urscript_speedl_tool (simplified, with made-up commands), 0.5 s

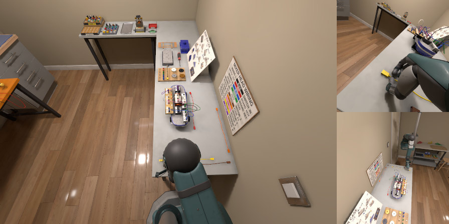R -29 928 197, -24 97 -1, -2 0 100, 2, tips 17 34 106, 18 59 107, 7 44 74. Base. Head 82 58. Camera 930, 0 85 53, 100 0 0

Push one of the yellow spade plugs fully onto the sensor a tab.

speedl(in_tool([0.008, 0.001, 0.015, 0.01, 0.03, -0.01]), a=5)
rq_move(249)
set_thumb([0.000, 0.000, 0.000])
set_index([0.000, 0.000, 0.000])
set_middle([0.000, 0.000, 0.000])
set_base([0.000, 0.000, 0.000])
set_head([0.00, 0.00])
